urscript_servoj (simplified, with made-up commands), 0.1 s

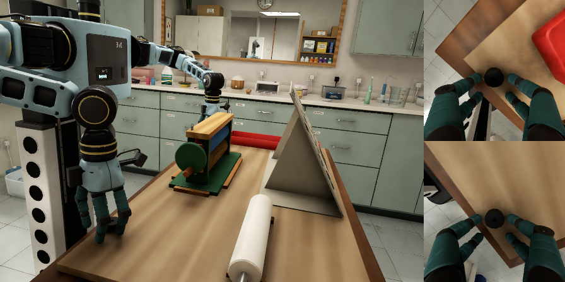R joints 88 91 -105 121 -99 75 -119, 360 -384 31, 1 0 -100, 87 -49 1, 40, tips 18 -28 131, 19 28 131, -19 28 131, -19 -28 131. L joints 85 89 -103 126 -101 76 -1, 349 350 31, 0 0 -100, 77 -63 0, 41, tips 19 28 131, 19 -28 131, -19 -28 131, -19 28 131. Torso joints 653. Base. Camera 666 -779 340, -25 93 -28, 96 28 6
right: servoj([1.5400, 1.5892, -1.8404, 2.1110, -1.7329, 1.3086, -2.0835])
right: rq_move(163)
right: set_thumb([0.018, -0.028, 0.131])
right: set_index([0.019, 0.028, 0.131])
right: set_middle([-0.019, 0.028, 0.131])
right: set_ring([-0.019, -0.028, 0.131])
left: servoj([1.4798, 1.5588, -1.7944, 2.2033, -1.7621, 1.3204, -0.0191])
left: rq_move(162)
left: set_thumb([0.019, 0.028, 0.131])
left: set_index([0.019, -0.028, 0.131])
left: set_middle([-0.019, -0.028, 0.131])
left: set_ring([-0.019, 0.028, 0.131])
set_torso([0.653])
set_base([0.000, 0.000, 0.0000])

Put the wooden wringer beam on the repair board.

right: servoj([1.5482, 1.5958, -1.8305, 2.1177, -1.7246, 1.3248, -2.0859])
right: set_thumb([0.018, -0.029, 0.131])
left: servoj([1.4862, 1.5636, -1.7872, 2.2088, -1.7545, 1.3319, -0.0205])
left: rq_move(163)
left: set_thumb([0.019, 0.029, 0.131])
left: set_middle([-0.019, -0.027, 0.131])
left: set_ring([-0.019, 0.027, 0.131])
